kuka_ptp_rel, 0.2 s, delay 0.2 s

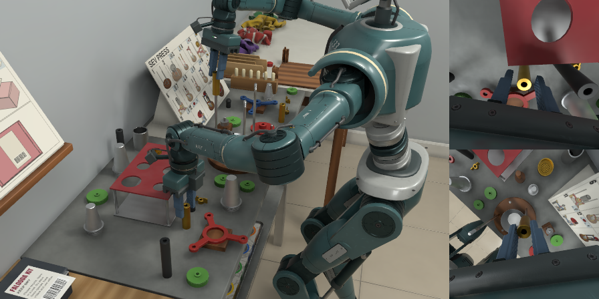R joints 98 4 -79 81 95 -93 7, 450 83 274, 6 17 -98, 94 -34 0, 22. L joints 81 87 -98 112 83 -74 21, 354 431 62, 0 0 -100, -9 -100 0, 37. Torso joints 386. Base. Camera -162 1244 828, 38 -76 -53, -89 -45 1

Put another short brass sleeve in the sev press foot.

R: PTP_REL {A1 -1.89, A2 0.92, A3 -0.20, A4 0.56, A5 -0.09, A6 1.64, A7 -10.27}
R: GRIP(18.2)
L: PTP_REL {A1 -0.02, A2 0.09, A3 -0.01, A4 0.13, A5 -0.11, A6 0.04, A7 0.08}
L: GRIP(31.8)
